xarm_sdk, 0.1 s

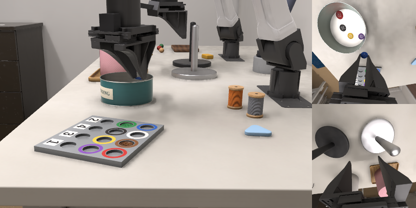R 271 16 114, -2 1 -100, -2 100 2, 75. L 378 417 72, -1 -3 -100, -87 49 -1, 19. Camera 341 1063 193, 1 -96 -27, -100 -1 1
right.set_servo_cartesian([270.7, 15.7, 114.5, 179.1, -1.2, -178.7])
right.set_gripper_position(850)
left.set_servo_cartesian([378.3, 417.2, 71.5, -179.6, -1.8, -119.5])
left.set_gripper_position(213)

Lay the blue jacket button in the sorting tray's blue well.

right.set_servo_cartesian([270.6, 15.8, 114.4, 179.1, -1.2, -178.7])
left.set_servo_cartesian([371.1, 469.5, 64.3, -179.6, 0.2, -115.3])
left.set_gripper_position(204)
